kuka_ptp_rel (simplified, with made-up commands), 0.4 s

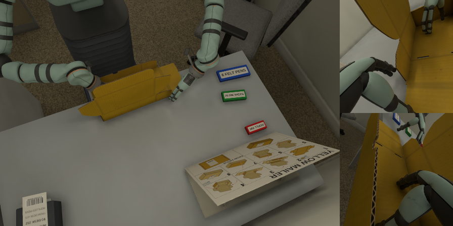R joints 45 38 -53 108 64 -68 29, 440 -39 813, 2 1 -100, 55 84 2, 81, tips 13 -7 103, 18 89 104, 4 89 105. L joints 56 62 -63 82 131 -53 -23, 514 224 833, -21 -22 -95, -62 78 -4, 81, tips 12 10 103, 18 -90 104, 4 -90 105. Torso joints 244. Base. Camera 928 -45 1760, -32 20 -93, 39 92 6

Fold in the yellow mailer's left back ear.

R: PTP_REL {A1 0.05, A2 0.05, A3 0.04, A4 0.15, A5 0.03, A6 -0.12, A7 0.13}
R: SET_middle({middle_x 0.0, middle_y 1.0, middle_z -0.7})
L: PTP_REL {A1 0.35, A2 3.97, A3 -2.85, A4 9.07, A5 -5.15, A6 2.68, A7 0.13}
